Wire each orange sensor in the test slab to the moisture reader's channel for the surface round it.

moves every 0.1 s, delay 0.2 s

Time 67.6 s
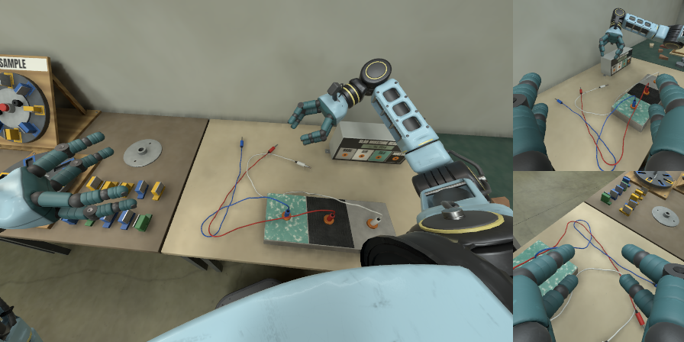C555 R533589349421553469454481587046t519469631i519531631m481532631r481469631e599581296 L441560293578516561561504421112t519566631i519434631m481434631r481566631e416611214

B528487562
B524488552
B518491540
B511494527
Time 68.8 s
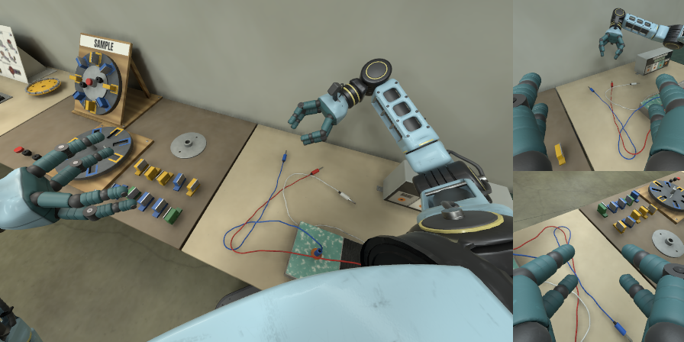C555 R533590349421553469453481586046t519469631i519531631m481532631r481469631e600581296 L441560293578516561561504421112t519566631i519434631m481434631r481566631e417611214

R498526514505489487500
R497531518507486484500e475489527
R497534519508485483500e474487527
R498534520509485483500
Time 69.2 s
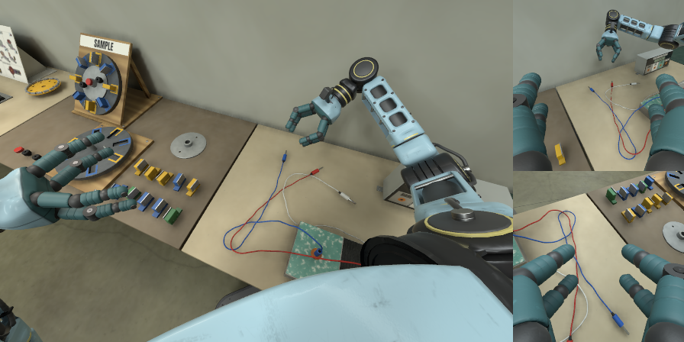C554 R532598354433564463441484579046t519469631i519531631m481532631r481469631e593579303 L441560293578516561561504421112t519566631i519434631m481434631r481566631e416611214

R499535519510485483500
R498535519512486484500
R498536520513486484500
R498536520514486485500
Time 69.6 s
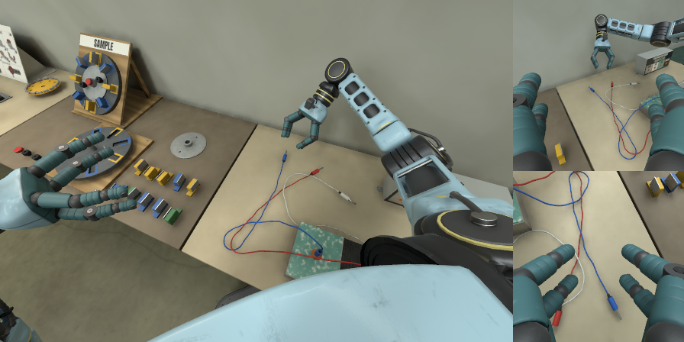C555 R532611361454579460425489565046t519469631i519531631m481532631r481469631e584576311 L441560293578516561561504421112t519566631i519434631m481434631r481566631e417611214

R498537520514486485500
R498537519515485486500
R498538518516486487500
R498539517517486488500
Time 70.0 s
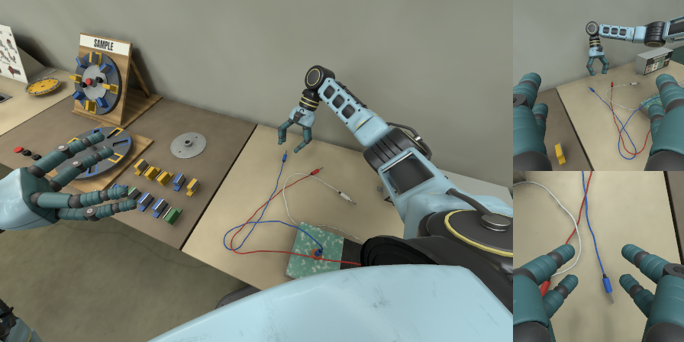C555 R532624368474591467414494550046t519469631i519531631m481532631r481469631e575575315 L441560293578516561561504421112t519566631i519434631m481434631r481566631e417611214

R498540516517486489500
R498540513517486490500
R498539510517487491500
R498532506514490494500
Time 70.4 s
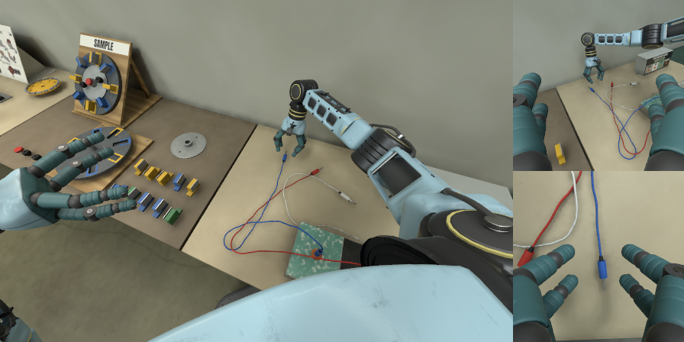C555 R532637374492598482406498534046t519469631i519531631m481532631r481469631e570577315 L441560293578516561561504421112t519566631i519434631m481434631r481566631e417611214

R499524501510493496500
hold
R500506498
R500501499
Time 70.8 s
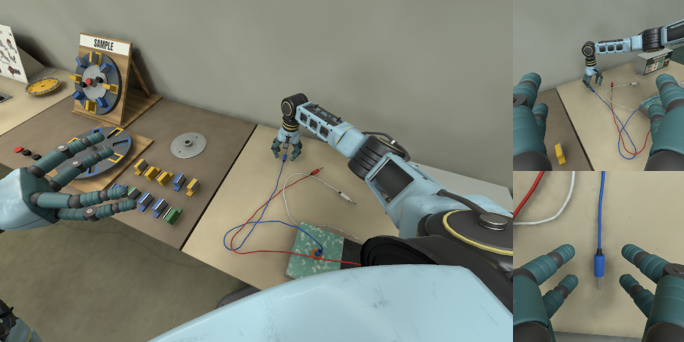C555 R532647376499600494403501525046t519469631i519531631m481532631r481469631e570581313 L441560293578516561561504421112t519566631i519434631m481434631r481566631e417611214

hold
hold
R499506499t500505500i500495500m500495500r500505500
R498513498501501501500
R498518498t500505500i500495500m500495500
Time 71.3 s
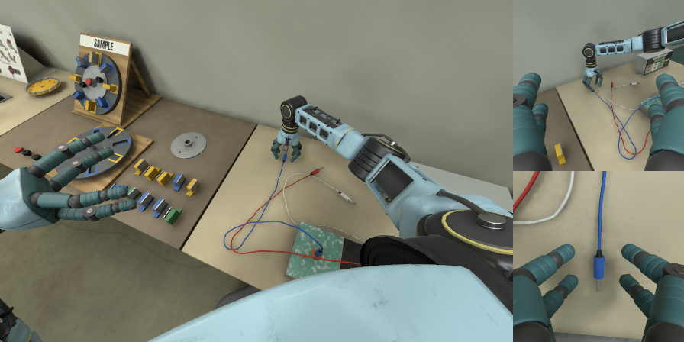C555 R532648376499600495403500525045t519470631i519531631m481531631r481469631e570581313 L441560293578515561561504421112t519566631i519434631m481434631r481566631e417611214

R499518497t500505500i500495500m500495500r500505500
R500516498500501500500t500505500i500495500m500495500
R500513498t500505500i500495500m500495500r500504500
R500509498t500505500i500495500m500495500r500504500
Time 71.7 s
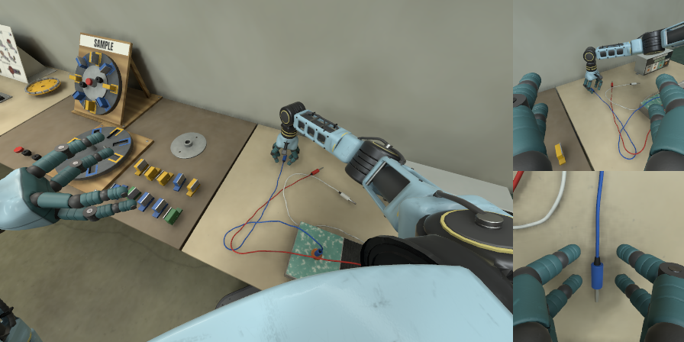C555 R531654376498600495403500526032t519476631i519524631m481525631r481475631e568583312 L441560293578515561561504421112t519566631i519434631m481434631r481566631e417611214

R500505498t500505500i500495500m500495500r500504500
R501503499t500505500i500495500m500495500r500504500
Rt500505500i500495500m500495500r500504500
R500501499t500505500i500495500m500495500r500504500
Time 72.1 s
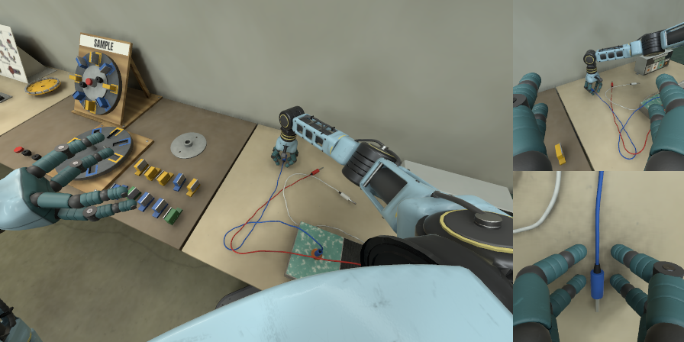C555 R531657375498600495404500526020t519482631i519519631m481519631r481479631e567584312 L441560293578515561561504421112t519566631i519434631m481434631r481566631e417611214

R500501499t500505500i500495500m500495500r500504500
Rt500505500i500495500m500495500r500504500
Rt500505500i500495500m500495500r500504500
Rt500505500i500495500m500495500r500504500
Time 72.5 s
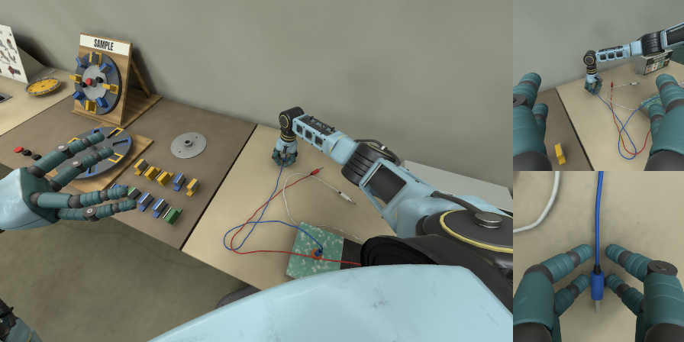C555 R531657376498600495404500526009t519488631i519513631m481514631r481483631e567584312 L441560293578515561561504421112t519566631i519434631m481434631r481566631e417611214

Rt500505500i500495500m500500499r500499500
R501501499500500500500t500505500i500495500m500501500r500499500
Rt500505500i500495500
Rt500506499i500494499
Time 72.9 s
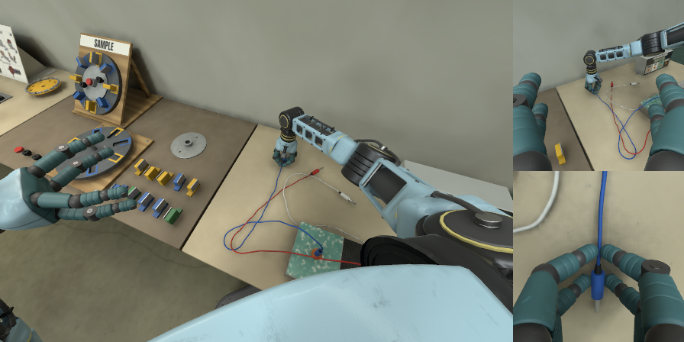C554 R531657376498600495403500526000t519493632i519509632m481514631r481484631e567584313 L441561293578515561561504421112t519566631i519434631m481434631r481566631e417611214

Rt500505499i500492499
Rt500510496i500487494m500490497r500510497
Rt500523486i500467479m500470483r500530484
Rt500534474i500455459m500456466r500544467
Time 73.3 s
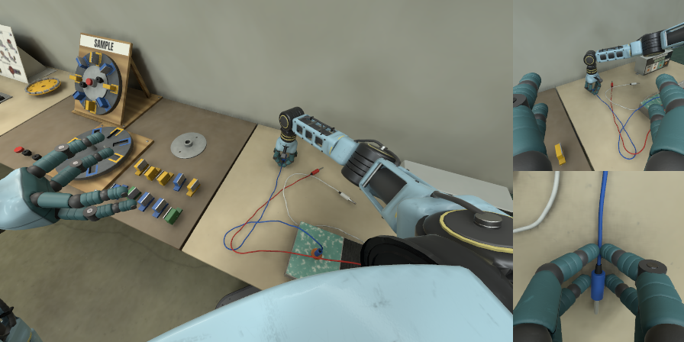C554 R531657376498600495403499526000t519493633i519509633m481514631r481484631e567584313 L441561293578515561561504421112t519566631i519434631m481434631r481566631e417611214

Rt500537470i500452452m500454459r500546461
Rt500536471i500453453m500455460
Rt500534473
R501496498
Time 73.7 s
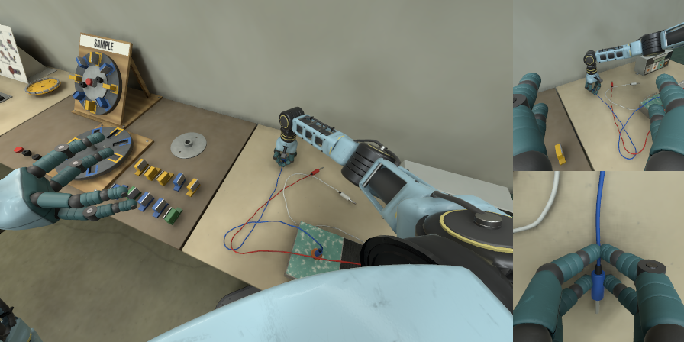C555 R531657376498600495403499526000t519496631i519507632m481512630r481487630e567584312 L441560293578515561561504421112t519566631i519434631m481434631r481566631e417611214

R501491498
R501480498500500499500
R503467497499501498500
R510459489498501496500
R520457479498501494500
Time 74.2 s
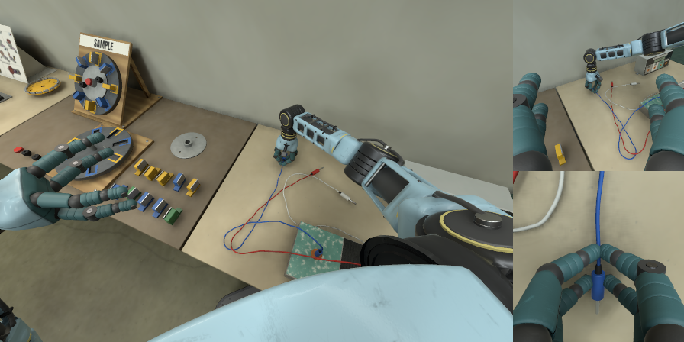C555 R531652375499600495404500526000t519496631i519507632m481512630r481487630e569583312 L441560293578515561561504421112t519566631i519434631m481434631r481566631e417611214

R531465466497501493500
R539477457496501492500
R543487450496502492500
R544494448496502492500
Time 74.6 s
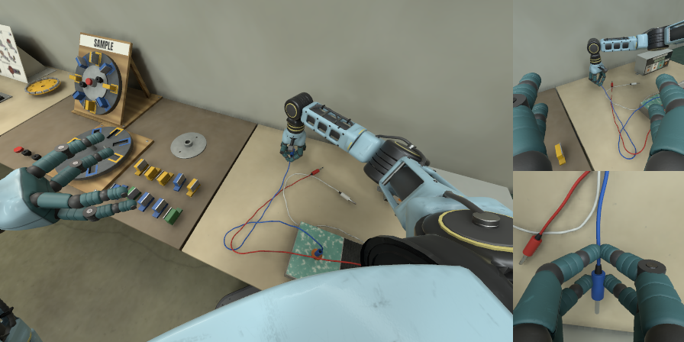C555 R540639366506600493404508528000t519496631i519507632m481512630r481487630e583580309 L441560293578515561561504421112t519566631i519434631m481434631r481566631e417611214

R544497447496501492500
R544498447495501492500
R545499447495501492500
R546499448495502492500
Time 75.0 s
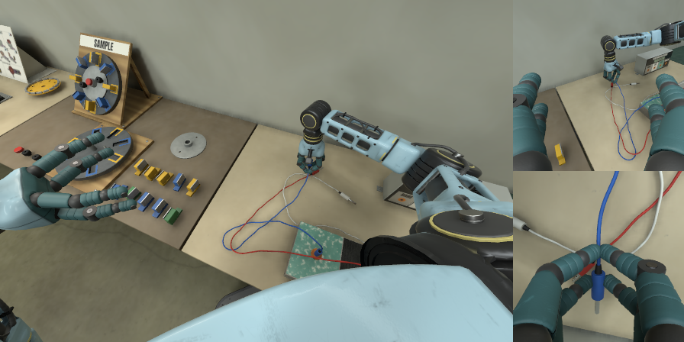C555 R555638349515598490406518529000t519496631i519507632m481512630r481487630e599576300 L441560293578515561561504421112t519566631i519434631m481434631r481566631e417611214

R548499450495501492500
R549499451495501492500
R551499453496501492500
R552499455496502492500
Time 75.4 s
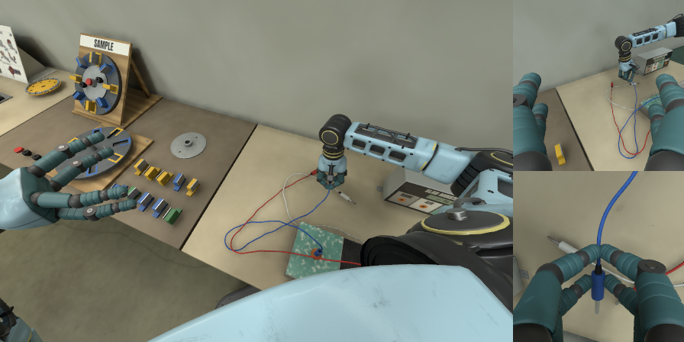C554 R571638333524596485408527529000t519496631i519507632m481512630r481487630e612565290 L441560293578515561561504421112t519566631i519434631m481434631r481566631e417611214

R554499458496502492500
R556498461496501492500
R558498463496501492500e506455481
R560498466496501492500
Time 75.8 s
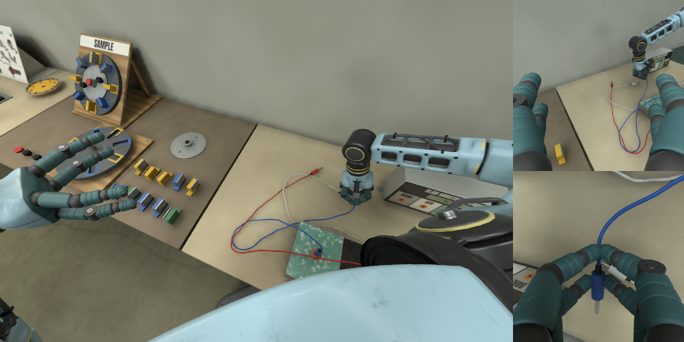C554 R589638318532593481412537529000t519496631i519507632m481512630r481487630e618548283 L441560293578515561561504421112t519566631i519434631m481434631r481566631e416611214

R561498469496501492500
R562498472496501492500
R562499475496501492500
R563499477496501492500
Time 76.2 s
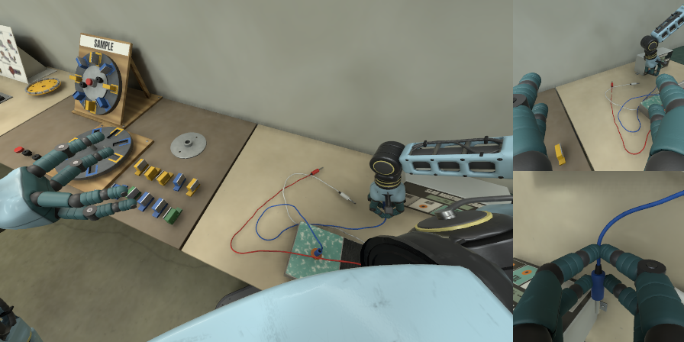C554 R610637308540589477416546528000t519496631i519507632m481512630r481487630e619534277 L441560293578515561561504421112t519566631i519434631m481434631r481566631e416611215

R563499478496501492500
R564500478497501492500
R563504479497501492500
R562510480497500492500
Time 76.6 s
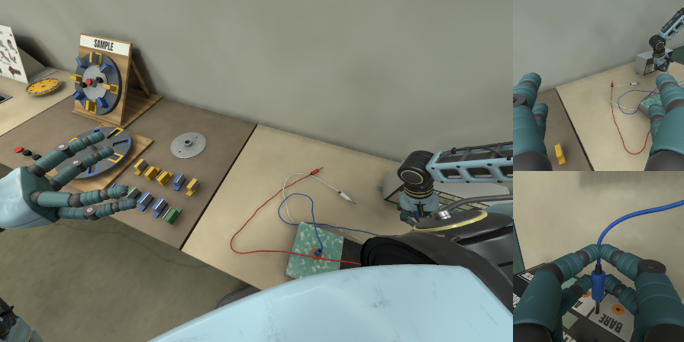C554 R632637301548583472420554527000t519496631i519507632m481512630r481487630e618528275 L441560293578516561561504421112t519566631i519434631m481434631r481566631e416611215

R555518484497500492500
R545526488497500493500
R531527492
R518523495
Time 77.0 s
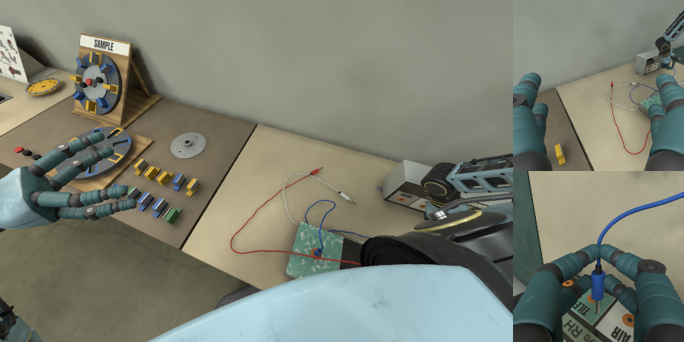C554 R652643295554578469426562525000t519496631i519507632m481512630r481487630e619532276 L441560293578516561561504421112t519566631i519434631m481434631r481566631e416611215

R508515498
hold
hold
hold
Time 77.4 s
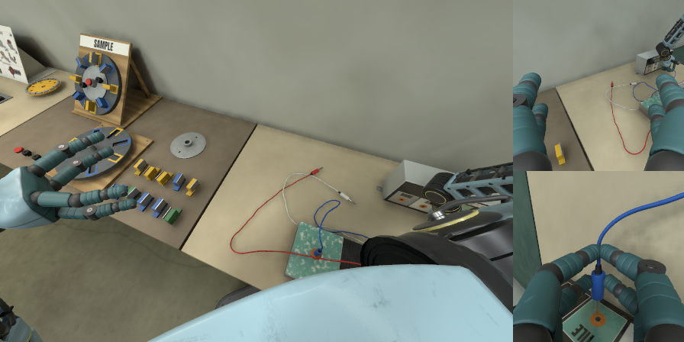C554 R657649294556577468427564525000t519496631i519507632m481512630r481487630e619538278 L441560293578516561561504421112t519566631i519434631m481434631r481566631e416611215

hold
R500500503499502500500
R500500506498505500500
R500500508
R501500507
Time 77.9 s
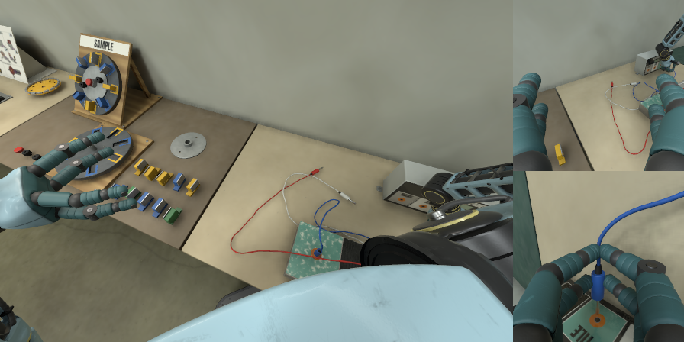C554 R657649295555576467427564526000t519496631i519507632m481512630r481487630e619540278 L441560293578516561561504421112t519566631i519434631m481434631r481566631e416611215

R501499505
R502499505
R502498505
R502499505
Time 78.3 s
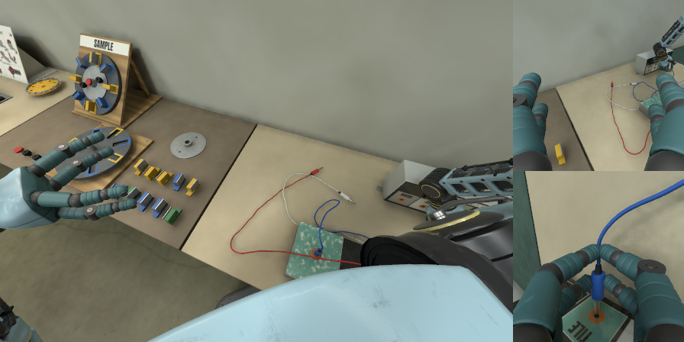C554 R658649298554576465428564527000t519496631i519507632m481512630r481487630e619541279 L441560293578516561561504421112t519566631i519434631m481434631r481566631e416611215

hold
R501500501
hold
hold
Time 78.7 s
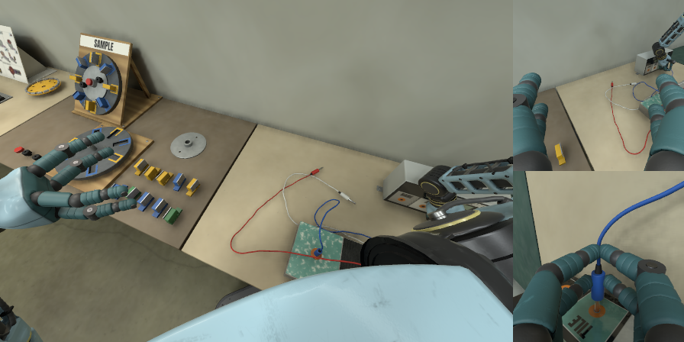C554 R658649299554576465428564527000t519496631i519507632m481512630r481487630e619542279 L441560293578516561561504421112t519566631i519434631m481434631r481566631e416611215

hold
R502500502504497498500
R504501505507493497500
R505500508507494497500
R505499512
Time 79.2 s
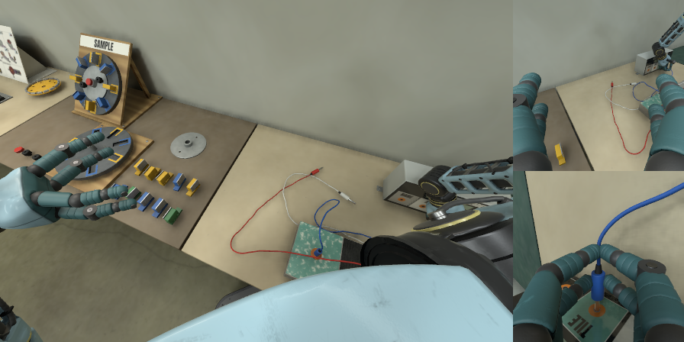C554 R659649300556576467428564527000t519496631i519507632m481512630r481487630e619542279 L441560293578516561561504421112t519566631i519434631m481434631r481566631e416611215

R505499514
R505499514 L500500500
R505499516
R506499517
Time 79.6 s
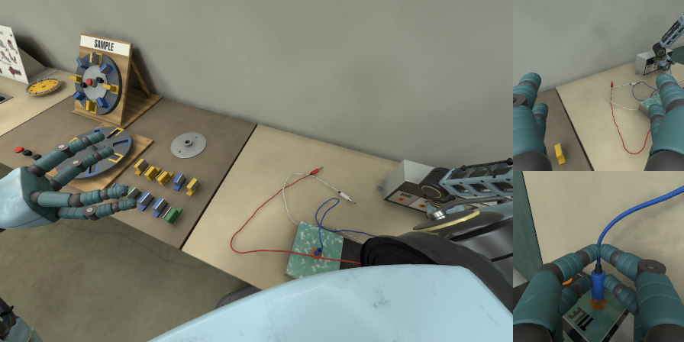C554 R660650303558576473428564527000t519496631i519507632m481512630r481487630e620542280 L441560293578515561561505421112t519566631i519434631m481434631r481566631e416611215

hold
hold
hold
Rr500544462
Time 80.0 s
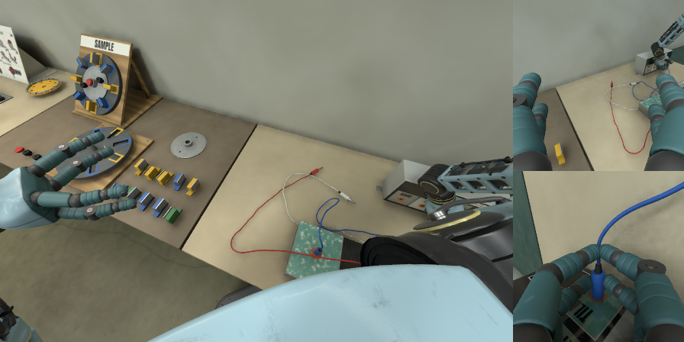C554 R661650306558576473428564527000t519496631i519507632m481512631r481487630e620544281 L441560293578515561561505421112t519566631i519434631m481434631r481566631e417611216

hold
hold
R501500502
R499500497
R498500496
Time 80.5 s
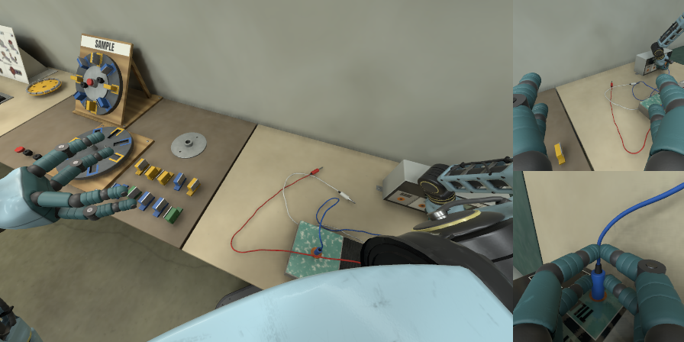C554 R661650306558576473428564527000t519496631i519507632m481512630r481487630e620544281 L441560293578515561561505421112t519566631i519434631m481434631r481566631e417611216

hold
hold
hold
hold
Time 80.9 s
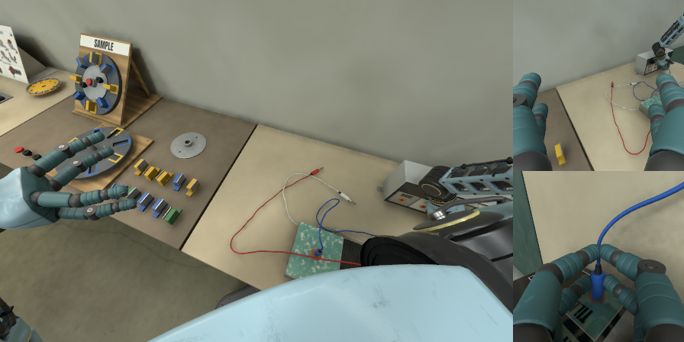C554 R661650304559576474428564527000t519496631i519507632m481512630r481487630e619542279 L441560293578516561561504421112t519566631i519434631m481434631r481566631e416611214

R498499497
hold
hold
hold
R499499498t500530477i500457460m500459466r500541467
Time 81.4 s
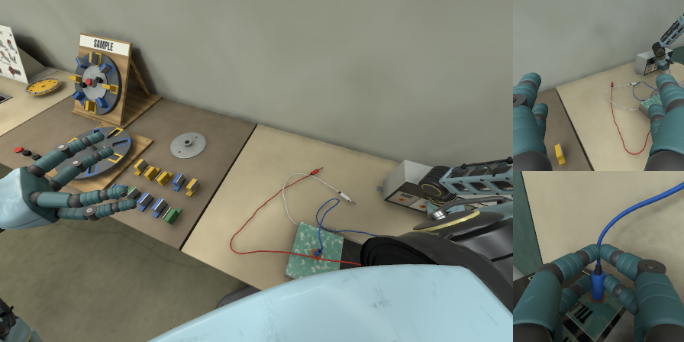C555 R661650303559577474428564527000t519496631i519507632m481512630r481487630e619542279 L441560293578516561561504421112t519566631i519434631m481434631r481566631e416611214

R500499500t500510491i500478484m500478486r500522487
Rt500483499i500511498m500507499r500493499
R499499500t500474501i500523500m500519501r500482501
R496495500t500471501i500527500m500522501r500480501
R491490500t500483501m500517501r500484501
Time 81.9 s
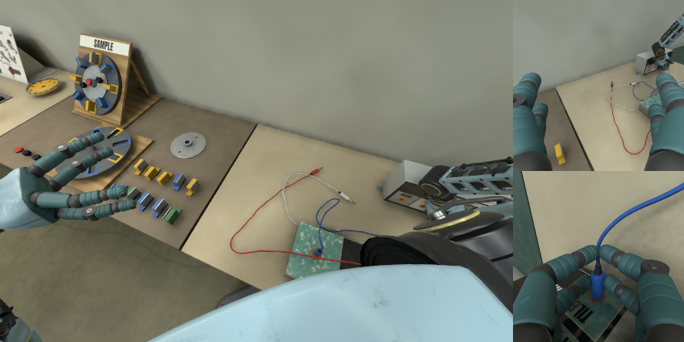C554 R661650304559577474428564527014t519484630i519513630m481517630r481482630e619542279 L441560293578516561561504421112t519566631i519434631m481434631r481566631e416611215

R482483501501501502500t500495500i500508500m500507500r500494500
R471478502502503503500t500501500m500501500
R457477504503506506500t500502500m500499500r500501500
R445479506503508508500i500499500
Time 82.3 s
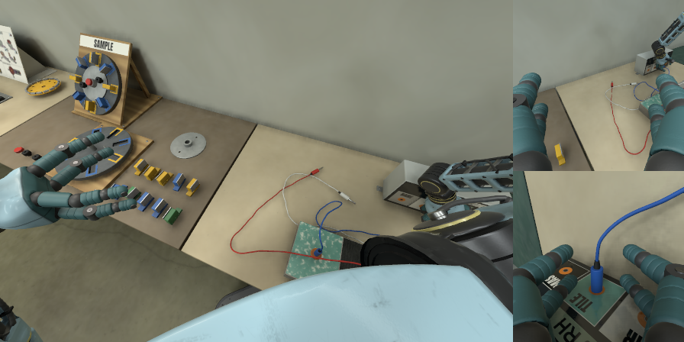C554 R656645305557578474428563528048t519468631i519532631m481532631r481468631e619538278 L441560293578516561561504421112t519566631i519434631m481434631r481566631e416611215

R437484507504510510500
R434489508504510511500
R432494509505511511500
R432496511505511511500
